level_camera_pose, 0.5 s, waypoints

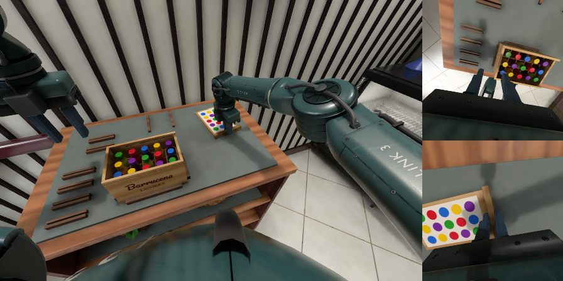R 70 433 495, 15 99 8, 48 0 -88, 12. L -305 233 254, 0 100 0, 94 0 34, 40. Base. Head 5 45. Camera 467, 0 71 71, 100 0 0
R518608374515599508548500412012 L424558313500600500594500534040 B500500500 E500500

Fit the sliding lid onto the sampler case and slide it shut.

R518602374516598508548500412000 E499500
